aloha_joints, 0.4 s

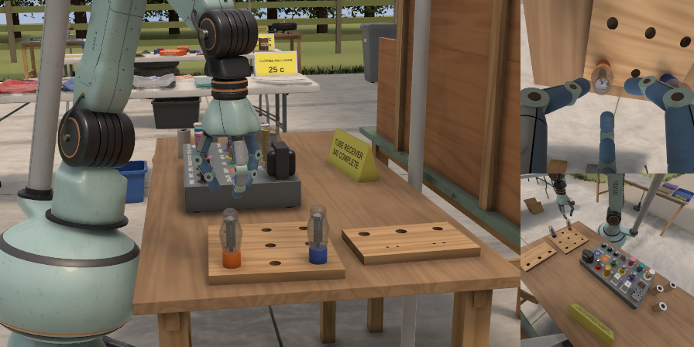R joints 79 1 119 14 60 -42, 82 -352 159, 1 2 -100, 72 -70 0, 44, tips 0 -30 147, 26 15 147, -26 15 147. Torso joints 148. Base. Camera -421 -1279 459, 50 83 -26, 85 -52 -2
[1.374, 0.018, 2.071, 0.246, 1.043, -0.728, 0.31, 0.000, -0.030, 0.147, 0.026, 0.015, 0.147, -0.026, 0.015, 0.147, 0.148, 0.000, 0.000, 0.000]

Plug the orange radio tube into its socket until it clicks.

[1.394, 0.039, 2.077, 0.240, 1.017, -0.750, 0.31, 0.000, -0.030, 0.147, 0.027, 0.015, 0.146, -0.026, 0.015, 0.147, 0.148, 0.000, 0.000, 0.000]
